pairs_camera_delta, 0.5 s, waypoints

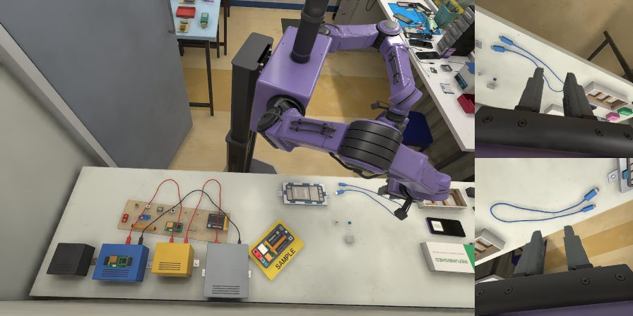R 534 126 829, 6 25 97, -94 -31 14, 31. L 582 -56 935, 4 74 67, 96 -21 18, 31. Base. Camera 931, 4 -51 -86

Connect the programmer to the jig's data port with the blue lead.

R: position x=-26 y=-12 z=+29 rotation rx=+1.8 ry=-19.6 rz=-32.8 | L: position x=-4 y=+5 z=+13 rotation rx=-1.6 ry=+19.1 rz=+31.9 | base forward=+0 left=+0 turn_left=+0.0
